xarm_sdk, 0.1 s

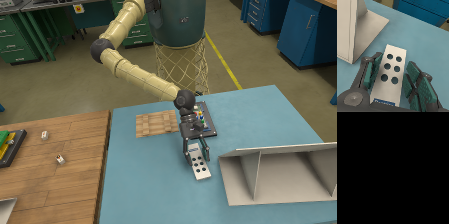R 1033 -123 31, 69 5 -72, 8 -100 0, 55. Base. Camera 1464 -233 713, -72 4 -69, 14 99 -10
arm.set_servo_cartesian([1033.3, -123.0, 31.5, -179.9, -44.1, 4.4])
arm.set_gripper_position(419)
base.move(0.0, 0.0, 0.0)

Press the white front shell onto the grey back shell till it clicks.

arm.set_servo_cartesian([1033.6, -123.4, 32.6, -179.9, -44.1, 4.4])
arm.set_gripper_position(345)
